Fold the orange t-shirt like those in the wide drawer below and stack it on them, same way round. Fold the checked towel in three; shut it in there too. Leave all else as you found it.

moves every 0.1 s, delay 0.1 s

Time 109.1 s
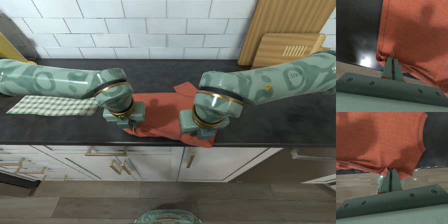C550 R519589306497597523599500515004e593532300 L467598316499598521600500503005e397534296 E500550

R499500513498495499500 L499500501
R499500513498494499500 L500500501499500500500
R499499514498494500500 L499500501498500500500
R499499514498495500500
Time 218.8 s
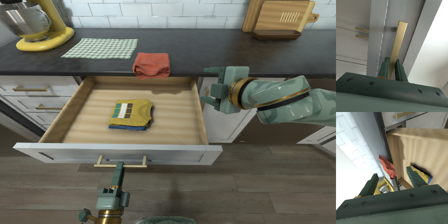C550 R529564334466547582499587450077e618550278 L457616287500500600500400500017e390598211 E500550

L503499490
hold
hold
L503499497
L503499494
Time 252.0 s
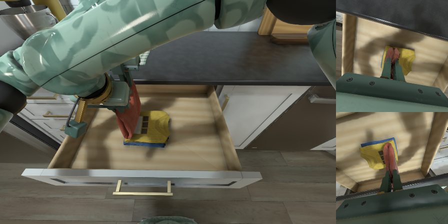C550 R462573313497592539400496501007e532499290 L462573344497599516600503500008e407546299 E500550

hold
hold
R500500500 L500500499500501501500
R498504500500500503500 L498503500500501504500
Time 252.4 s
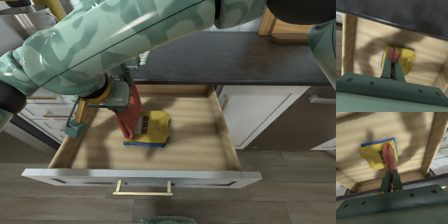C550 R462573313497592539400496501007e532499290 L462573344497599516600503500008e407546299 E500550

R496507500500500507500 L496506500500500507500
R495509500500500509500 L495508500500500508500e502492502
R494509500500500509500 L495508500500500508500e502491502
R494508500501500508500 L494509500500500508500e503494502
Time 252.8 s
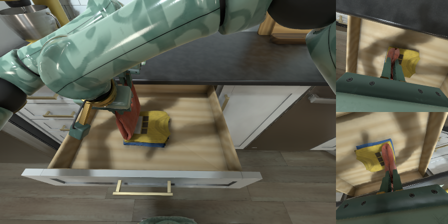C550 R460576314488591539401486501007e535502293 L460576345487598516599513499008e408543300 E500550

R496508500500500508500 L495508501500501508500
R501509499500500507500 L502509500500501507500
R508509499500500506500 L508509499500500506500e511492504
R510509499500500506500 L510509499501500506500e513492505
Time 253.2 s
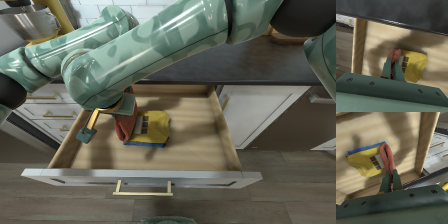C550 R459580314478589539403476501007e539504295 L460580345476596515597524499008e412541301 E500550

R510509499500500505500 L511508499501500505500
R510509499500500505500 L510509499500500505500
R510509499500500505500 L510508500500500505500
R511509499500500505500 L511508499500500505500
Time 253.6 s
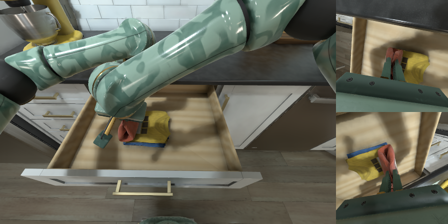C550 R464584314470587539405468501007e546506298 L464584345468593516595532499008e419540303 E500550

R511508499500500505500 L510509499500500505500
R510509499500500505500 L510509499500500505500
R510509500500500505500 L510509499500500505500
R510509500500500505500 L510509499500500504500
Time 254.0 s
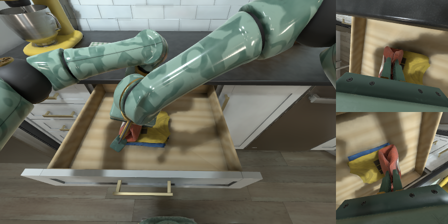C550 R469589314463584539409460501007e553510301 L469589345460590516591540500008e426541305 E500550

R510509499500500504500 L510509499500501504500
R509509499500500504500 L509509500500501505500
R510509499500500505500 L510509500501500505500
R510509499500500505500 L510509499501500505500
